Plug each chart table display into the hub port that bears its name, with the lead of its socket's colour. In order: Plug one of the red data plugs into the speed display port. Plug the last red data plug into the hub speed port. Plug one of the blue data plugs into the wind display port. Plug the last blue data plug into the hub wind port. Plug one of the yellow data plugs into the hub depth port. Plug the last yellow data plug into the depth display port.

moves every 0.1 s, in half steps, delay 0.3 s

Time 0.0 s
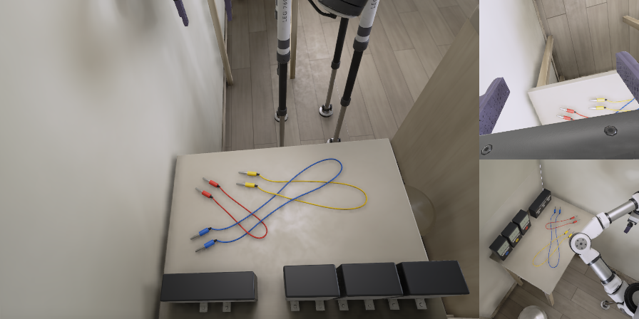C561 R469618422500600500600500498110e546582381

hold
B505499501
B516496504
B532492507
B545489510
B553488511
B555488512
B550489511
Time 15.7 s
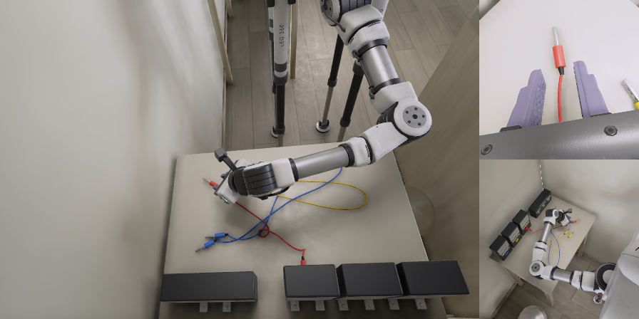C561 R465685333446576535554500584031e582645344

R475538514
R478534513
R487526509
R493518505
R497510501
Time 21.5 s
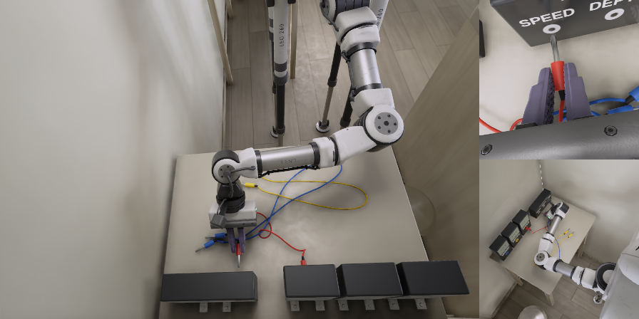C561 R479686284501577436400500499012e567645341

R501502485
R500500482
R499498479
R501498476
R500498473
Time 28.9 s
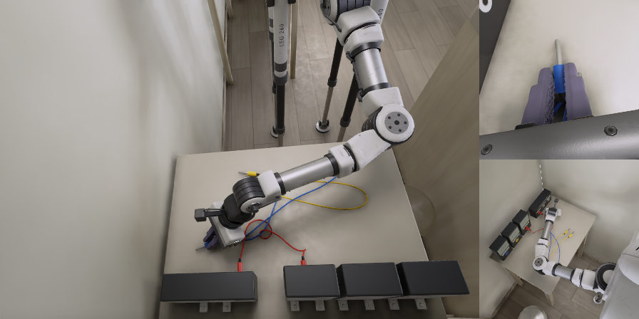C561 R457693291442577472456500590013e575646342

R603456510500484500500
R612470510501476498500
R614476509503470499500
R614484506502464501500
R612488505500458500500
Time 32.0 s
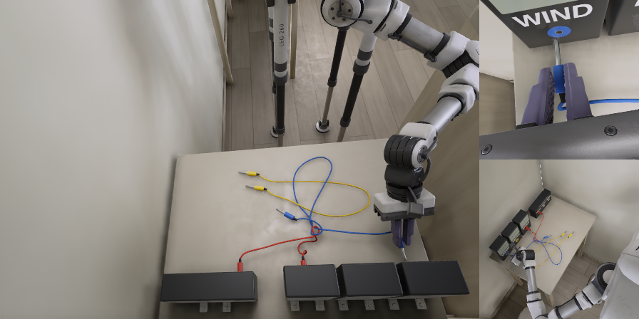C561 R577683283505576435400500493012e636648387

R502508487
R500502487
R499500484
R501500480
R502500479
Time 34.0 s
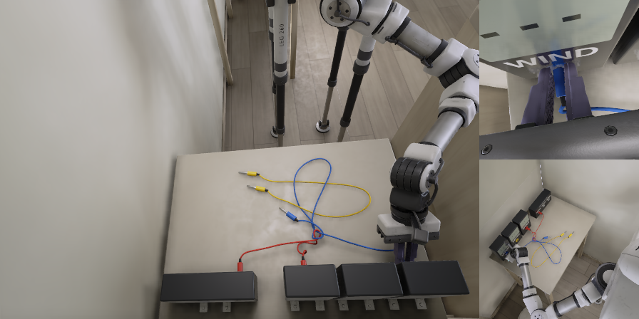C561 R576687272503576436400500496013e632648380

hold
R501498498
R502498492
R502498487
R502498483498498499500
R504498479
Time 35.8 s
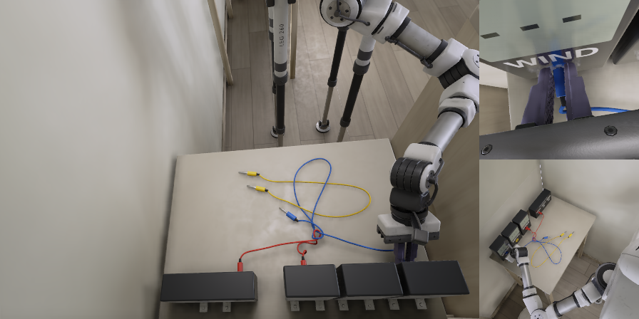C561 R576687272503576436400500495013e632648380

R501498498
R502498492
R501498485
R502498479
R504498475
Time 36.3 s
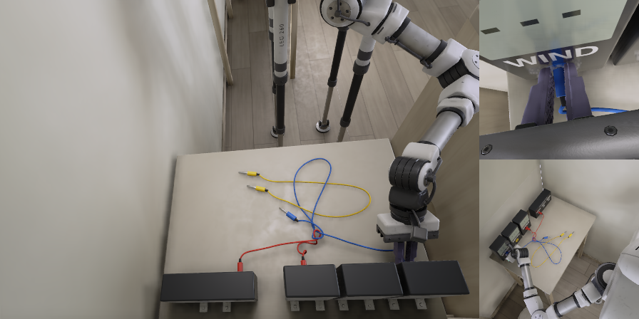C561 R576687272503575434400500495013e632649381

R503498472
R504498471
R503498468
hold
R504498471
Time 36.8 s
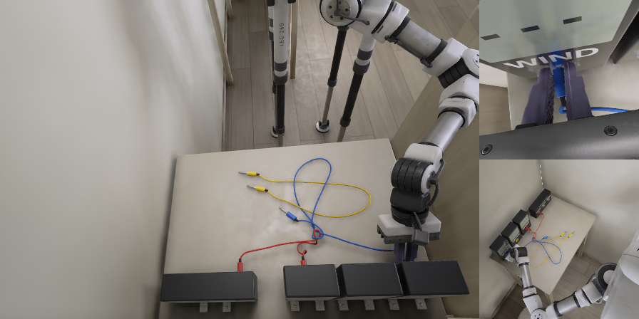C561 R576687272503578437400500496013e631648379

R502498479
R502498487
R501500498e505500507
R502500505e508500511
R501500507e504502509
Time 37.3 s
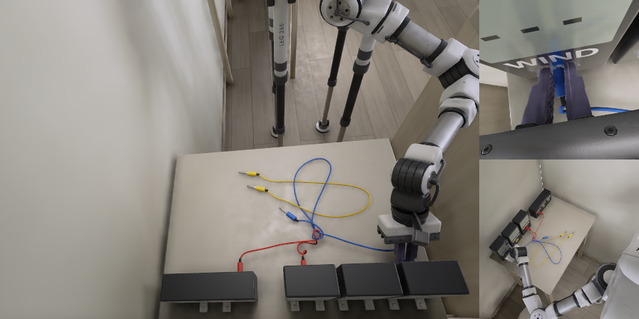C561 R576687272503578437400500496012e631648379

Re502502505
hold
hold
R500500504
hold
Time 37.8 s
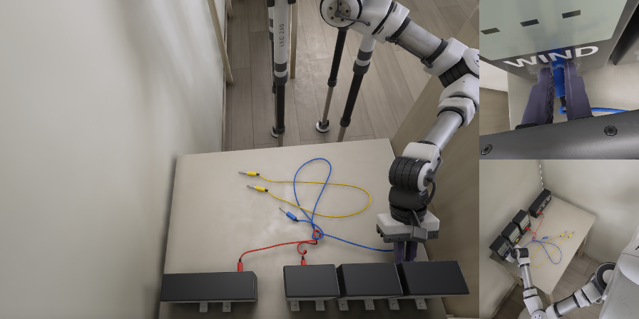C561 R576687272503575434400500495013e632648381

hold
R500500500500500500500
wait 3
R501500503503500499510
hold
R502500505
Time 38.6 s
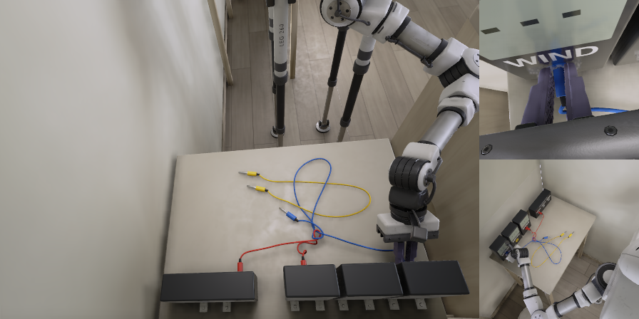C561 R576687272503575434400500495013e632648381

hold
R500500504503500499500
R498504504503504499500
R498506504504506500500
R500506504504506502500
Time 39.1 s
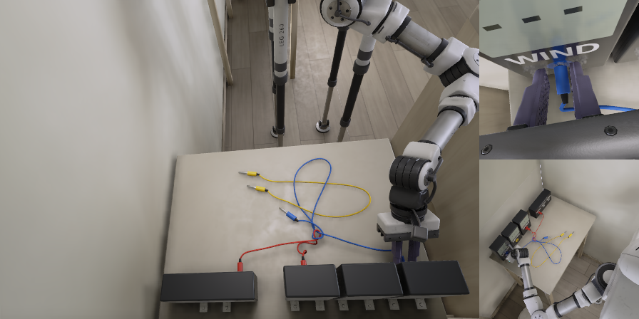C561 R577687273503576435400500495023e632648381

R500502504
R501502503
hold
R500500500501500498478
hold
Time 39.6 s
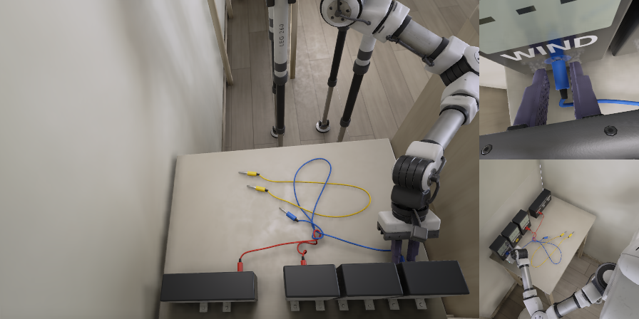C561 R577688274501577437400500499023e633648382

hold
hold
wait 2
R499502493499502502500
R500502487496502503500
R500502482
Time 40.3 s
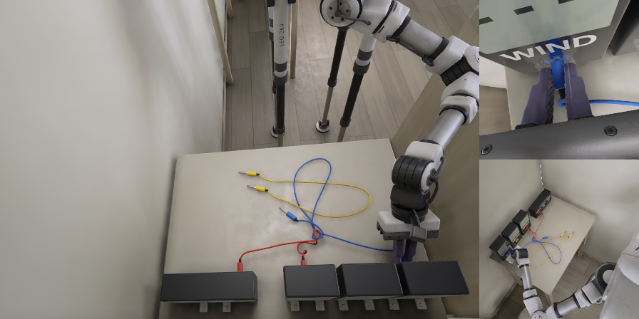C561 R576688274501578437400501499013e633647382

R499502475
R501502471
R501502471
R501502471
hold
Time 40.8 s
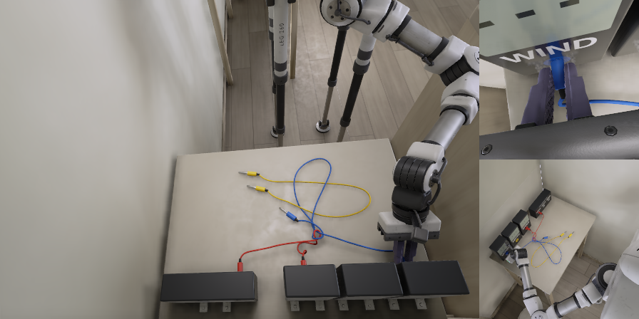C561 R576688273500578438400500500013e632647381

R501502471
hold
R501502480
R499502488
R500502496
R499502502
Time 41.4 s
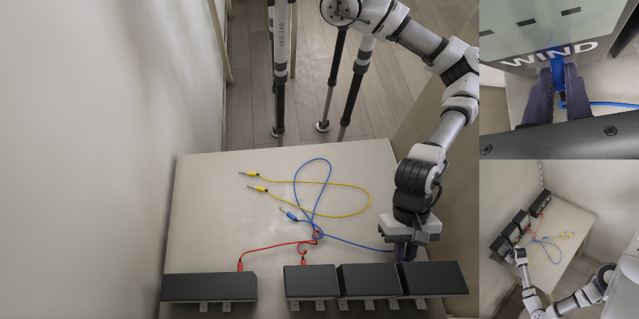C561 R576688272500579438400500500013e632647380

R498502504
hold
hold
R500500500
hold
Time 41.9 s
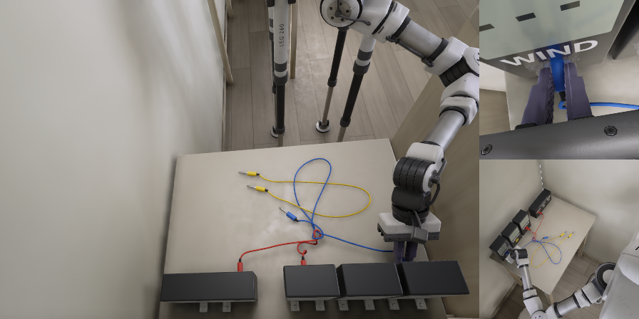C561 R576688272500577436400500500013e633648382

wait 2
R501500503500500500518
R500500504501500498500
R499490511
R493474519
R477454527500510500500
R460446536500522500500
R442452540500540500500
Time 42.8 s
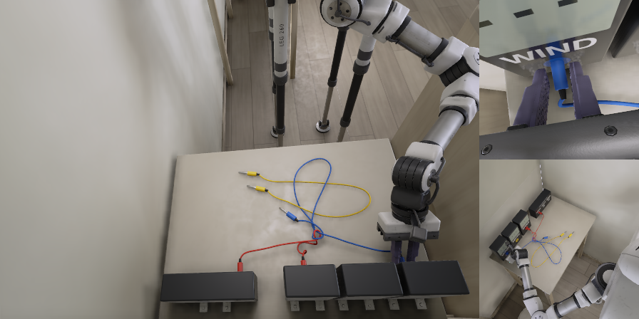C561 R576687273500577436400500500030e633648382

R432466537500554500500
R433480531500562500500
R440488526502566501500
R449494521502566501500
R452496520500566500500
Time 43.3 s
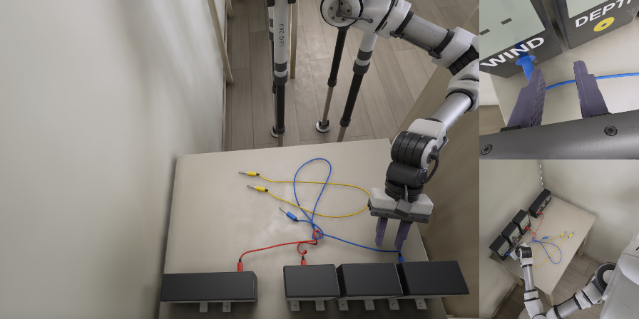C561 R565676283483576438404501527031e636642385

R454498519500566500500
R456500520500568500500
R458502521500568500500
R460502522500566500500
R460504522500566500500
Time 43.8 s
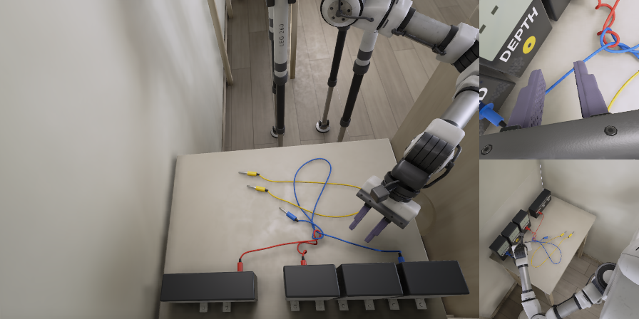C561 R551674289451577459436501577031e637638383

R460506522500568500500
R457508523500568500500
R454510524500566500500
R449514526500564500500
R443520527500562500500
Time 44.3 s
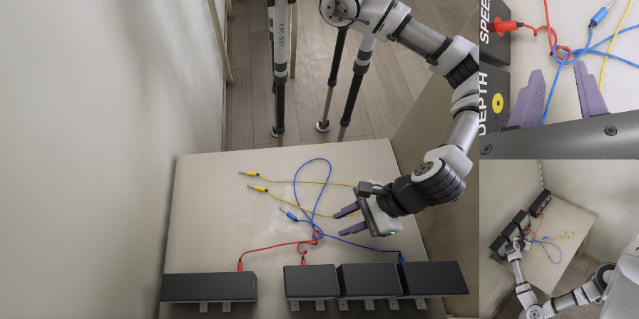C561 R540675295436577495492500600031e629640372

R443530525500552500500
R447536520500538500500
R464534513498520499500
R480526508
R494514504500500500500
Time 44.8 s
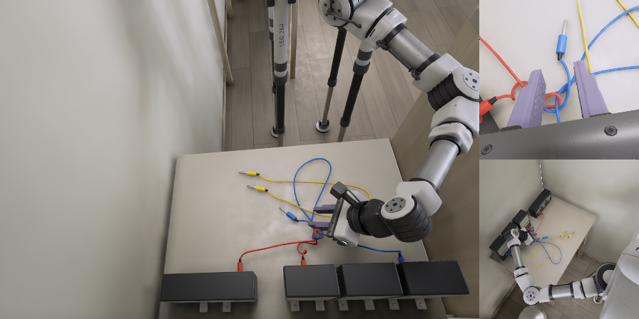C561 R525681302444576532550500586031e610641355

hold
hold
hold
R494506504500502500500
R489516508500506500500
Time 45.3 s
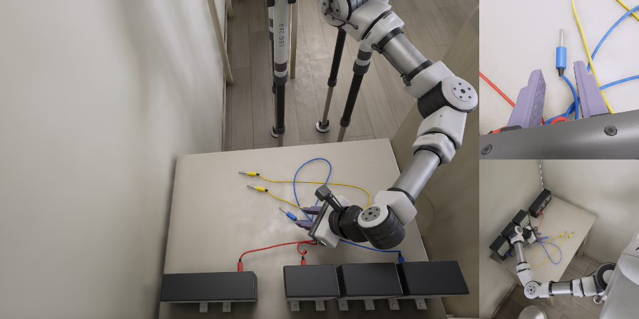C561 R521685304446577535555500583031e609643355

R480528512501506498500
R477534515501504498500
R476536517500502500500
R479534514
R486528511
R493520505
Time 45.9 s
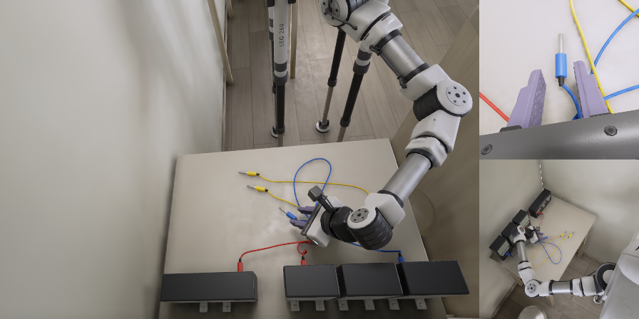C561 R517691307448577538558499581031e606646354

hold
hold
R500500500500500500470
hold
hold
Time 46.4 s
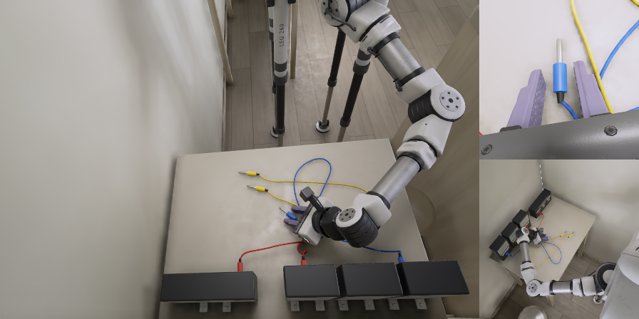C561 R514696309448577538558500581031e605648355

hold
hold
hold
hold
hold
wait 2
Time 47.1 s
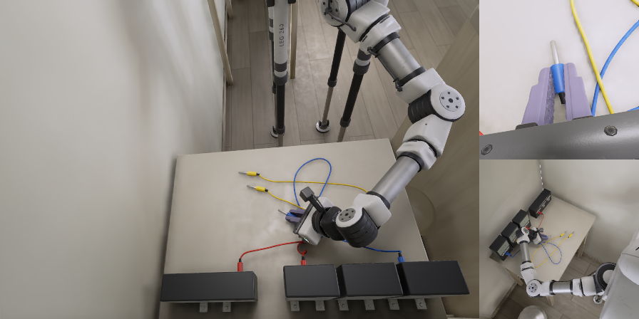C561 R514696309448577538558500581012e605648355

R497488501
R493472501
R476452499500492500500
R453440499499482502500
R430444496501468503500
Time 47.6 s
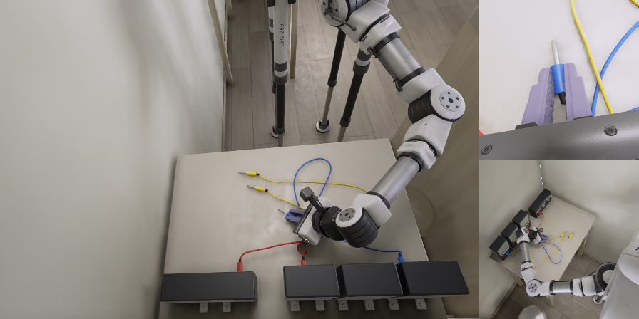C561 R514696309448577538558500581012e605648355

R419456492501456503500
R422470490501446503500
R431478490500442504500e504500502
R441486488501442507500
R448490487502442505500
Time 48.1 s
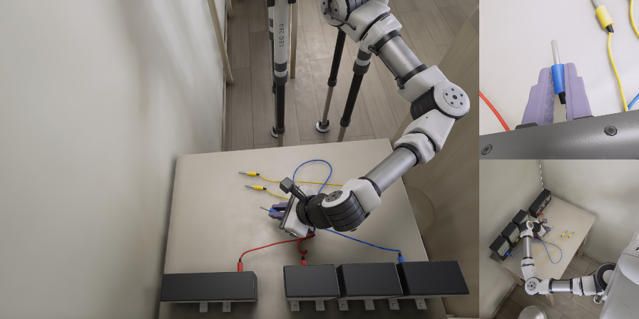C561 R498682308439576522535500594012e604643352

R453494487500442504500
R456494489498442504500e489486490
R459494488498440504500e480496487
R460496486500440504500e470506485
R460498486500442504500e454516481
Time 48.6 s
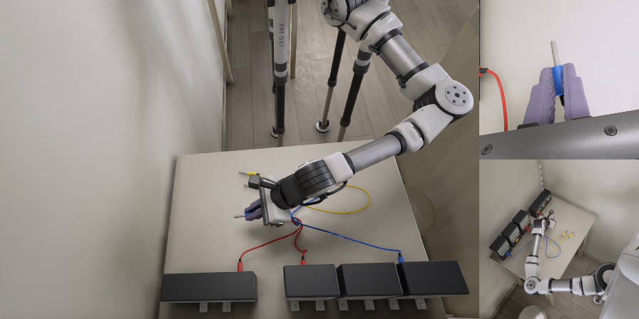C561 R485679305433574491487500599011e604641352

R462498487498442504500e440526481
R463498485496440503500
R461498485496438503500
R459502484497440501500
R457502483497440501500
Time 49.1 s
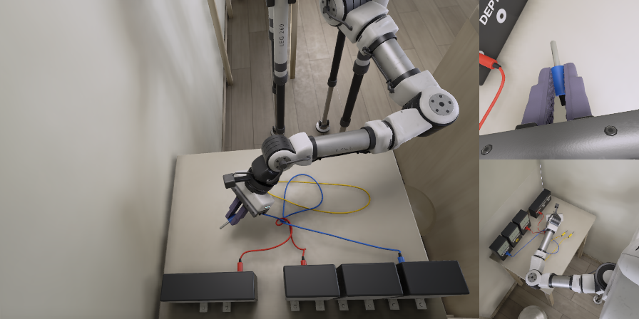C561 R474678302445572457439500579012e595643347

R451504482497440501500e382498481
R443506480497442501500e370464479
R432510470497446501500e359434482
R427512463497452501500e357426495
R433516455497468501500e381456509
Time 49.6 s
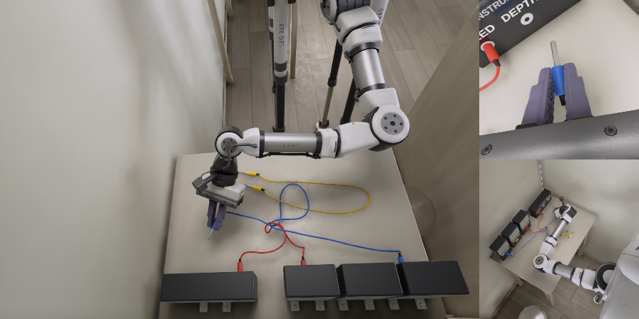C561 R463678298474570433407500536012e568647342

R449516450500484500500
R473516457500494500500
R490512470
R501508485
hold
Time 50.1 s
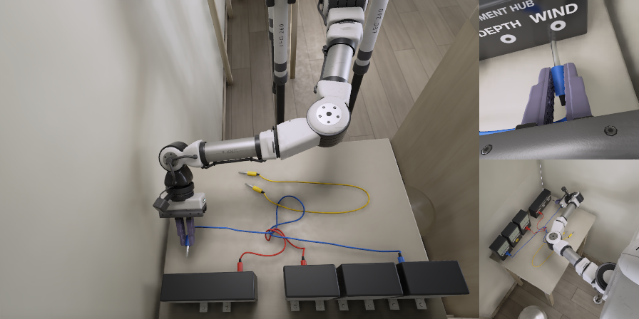C561 R445682288499568427400500502012e536634342

hold
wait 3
R497502501
hold
hold
hold
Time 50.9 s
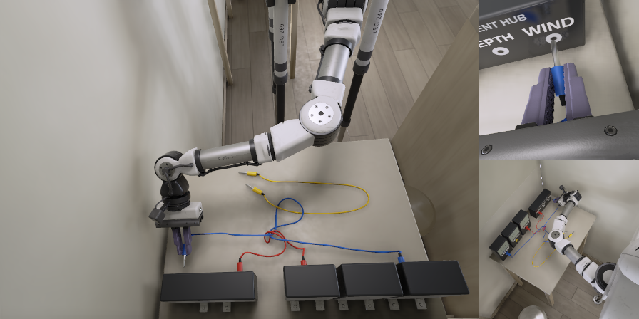C561 R444684284499568427400500501012e534635342

R501508498506500501500
R502516496509500500500
R503520495506500501500
R502520492
R502516487
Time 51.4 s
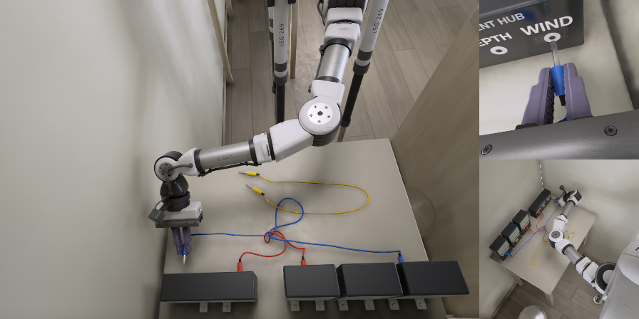C561 R444685283499570428400500501012e533635343

R501510485
R502504483
R500500482
R500498482
R501498480
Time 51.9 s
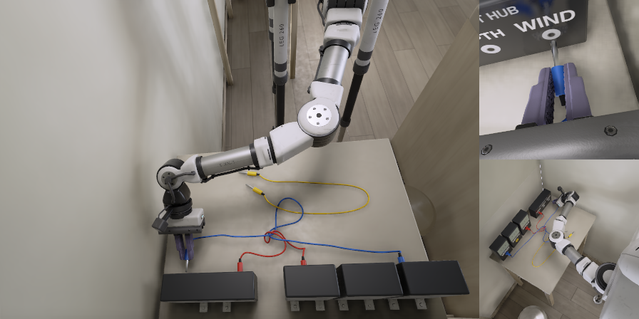C561 R445689281499571430400500501012e533637343

R500498478
R500498478
R500498478
R499498479
R499498479
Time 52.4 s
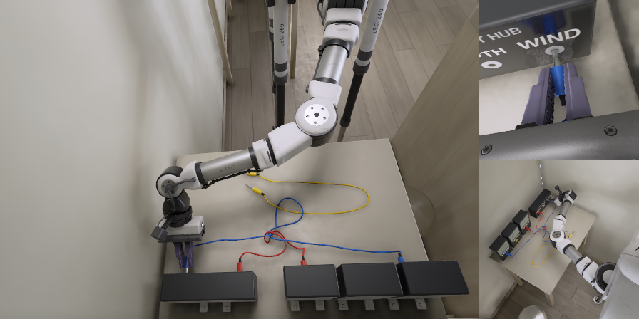C561 R445689276499571430400500501012e531636343

R499500479
R500500487
R499500497
hold
hold
